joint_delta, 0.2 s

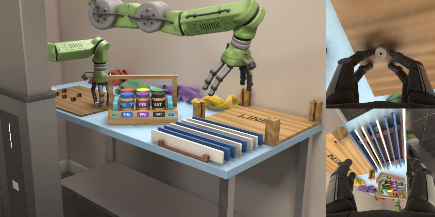R joints 70 16 60 24 129 154 -113, 290 -608 223, 11 33 -94, -95 31 0, 126, tips 18 -74 147, 18 74 147, -18 74 147, -18 -74 147. L joints -14 -32 35 89 143 113 53, 337 134 28, 0 0 -100, 24 97 0, 37, tips 18 26 147, 18 -26 146, -18 -26 147, -18 27 147. Torso joints 847. Base. Camera -818 -1402 532, 69 67 -27, 70 -71 0

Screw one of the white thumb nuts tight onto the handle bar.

Ri500500500m500500500r500500500 L500500500501500500500490t500494500i500505500m500505500r500495500 B500500500
